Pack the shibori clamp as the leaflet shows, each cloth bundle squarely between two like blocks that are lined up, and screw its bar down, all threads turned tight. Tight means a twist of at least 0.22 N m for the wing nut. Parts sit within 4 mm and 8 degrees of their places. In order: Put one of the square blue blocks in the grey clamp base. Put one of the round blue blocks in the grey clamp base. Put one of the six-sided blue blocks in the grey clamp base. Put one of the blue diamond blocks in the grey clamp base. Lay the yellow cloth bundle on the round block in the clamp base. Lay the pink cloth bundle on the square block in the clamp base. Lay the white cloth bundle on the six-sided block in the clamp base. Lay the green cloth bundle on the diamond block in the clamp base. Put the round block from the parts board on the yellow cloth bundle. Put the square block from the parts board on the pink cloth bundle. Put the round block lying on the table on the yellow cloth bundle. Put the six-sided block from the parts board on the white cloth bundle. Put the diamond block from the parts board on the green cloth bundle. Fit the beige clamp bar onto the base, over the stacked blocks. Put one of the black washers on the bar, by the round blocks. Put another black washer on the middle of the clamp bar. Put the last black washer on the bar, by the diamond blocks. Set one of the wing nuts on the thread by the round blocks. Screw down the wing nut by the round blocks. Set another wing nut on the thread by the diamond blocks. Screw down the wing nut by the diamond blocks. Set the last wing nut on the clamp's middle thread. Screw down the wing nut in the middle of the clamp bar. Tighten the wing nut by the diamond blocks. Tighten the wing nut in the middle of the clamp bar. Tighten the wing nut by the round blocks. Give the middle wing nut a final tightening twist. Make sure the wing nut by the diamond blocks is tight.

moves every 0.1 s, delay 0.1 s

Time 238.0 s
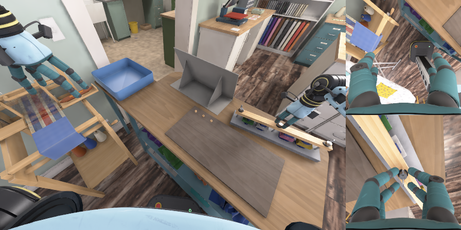C552 R632617334500600500588500548014t519485631i519516631m481516631r481485631e622560258 L419553318500600500600500490112t519566631i519434631m481434631r481566631e379532262

Rt500505500i500495500m500495500r500506500
R500501499t500505500i500495500m500495500r500506500
Rt500505500i500495500m500495500r500506500
R500501499500504500500t500505500i500495500m500495500r500501500
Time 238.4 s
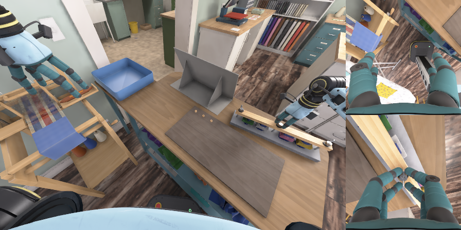C552 R632618334500600500588500548003t519491631i519510631m481510631r481491632e622560258 L419553318500600500600500490112t519566631i519434631m481434631r481566631e379532262

R500501499500520500500t500501500i500499500m500499500r500503499
R500501499500540500500t500510495i500486493m500486493r500516492
R500501499501556500500t500518489i500473483m500473483r500529482
R500501499501563500500t500524484i500466475m500465474r500535474
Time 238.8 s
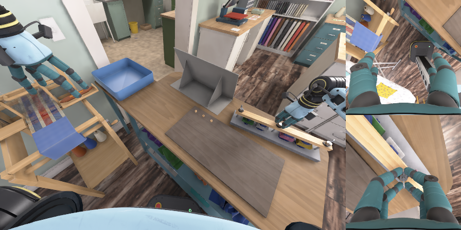C552 R632618334500600500595500532000t519492632i519508631m481509631r481493631e622561258 L419553318500600500600500490112t519566631i519434631m481434631r481566631e379532262

R500500499501566500500t500523485i500467476r500534475
R500500499501566500500t500522486m500466475
R500500499500566500500
R500500499500565500500m500467476
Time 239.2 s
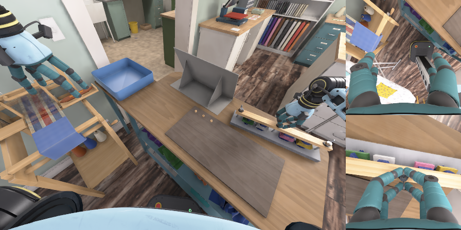C552 R632619334500600500589500455000t519494630i519507630m481508631r481494631e622561258 L419553318500600500600500490112t519566631i519434631m481434631r481566631e379532262

R500500499500558500500
R500500499501550500500e501497500
R500500498501544500500
R500500498501541500500
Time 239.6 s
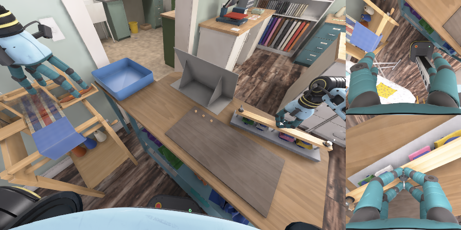C552 R632618334500600500546500411000t519493630i519507630m481508631r481495631e622561258 L419553318500600500600500490112t519566631i519434631m481434631r481566631e379532262

R500500499500540500500
R500500499500539499500i500469478r500532476
R499500499500539499500
R499500499500537499500
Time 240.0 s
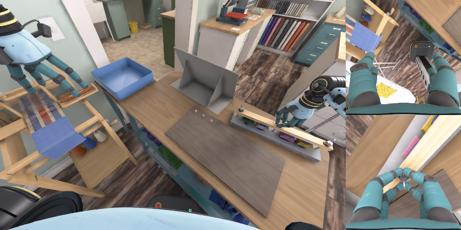C552 R632618334500600500505500400000t518493630i519506630m481509631r481495630e622560258 L419552318500600500600500490112t519566631i519434631m481434631r481566631e379531262

R499500499500528500500m500465475r500531478
hold
hold
Ri500471479r500530478
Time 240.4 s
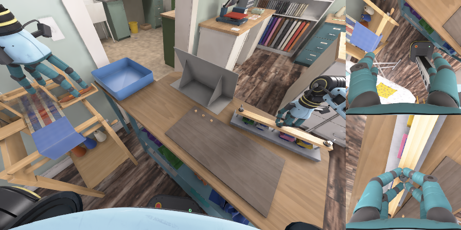C552 R632618334500600500478500402000t518492631i519505630m481509631r481496630e622561258 L419552318500600500600500490112t519566631i519434631m481434631r481566631e379531262

hold
hold
R499500499500509500500
R499500499500516500500
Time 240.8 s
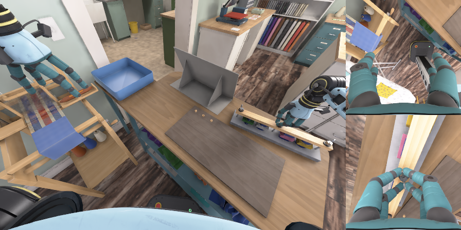C552 R632618334500600500476500403000t518492631i519505630m481509631r481496630e622561258 L419552318500600500600500490112t519566631i519434631m481434631r481566631e379531262

R499500499500516500500
R499500499500511499500
hold
hold
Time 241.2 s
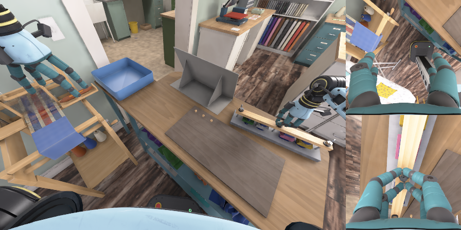C552 R632618334500600500463500407000t518491631i519505630m481510631r481496630e622561258 L419552318500600500600500490112t519566631i519434631m481434631r481566631e379531262

Ri500472480m500464473r500529479
hold
R499500499500509500500
R499500499500521500500
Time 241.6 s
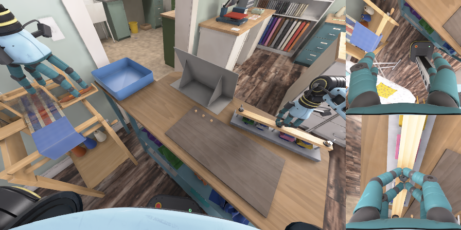C552 R632618334500600500462500407000t518492631i519505630m481509631r481496630e622561258 L419552318500600500600500490112t519566631i519434631m481434631r481566631e379531262

R499500499500526500500
hold
R499500499500512500500
Rt501525485i500473481r500528480
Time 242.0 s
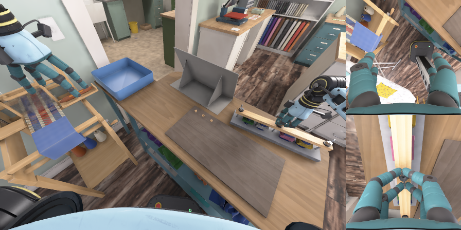C552 R632618334500600500445500417000t518491631i519504630m481510631r481496630e622561258 L419552318500600500600500490112t519566631i519434631m481434631r481566631e379531262

hold
hold
hold
hold
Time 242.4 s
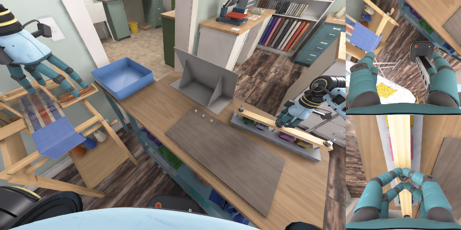C552 R632618334500600500442500419000t518491631i519504630m481510631r481497630e622561258 L419552318500600500600500490112t519566631i519434631m481434631r481566631e379531262

R499500499500512499500
R499500499500520499500
R499500499500520500500t501526485r500527482
hold
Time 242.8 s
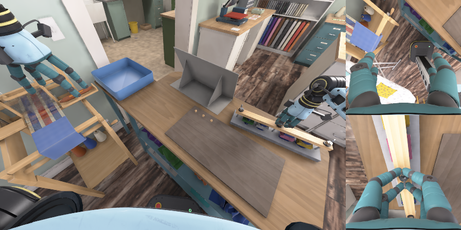C552 R632618334500600500433500426000t518491631i519504629m481510631r481497630e622561258 L419552318500600500600500490112t519566631i519434631m481434631r481566631e379531262

Ri499474482
hold
hold
hold
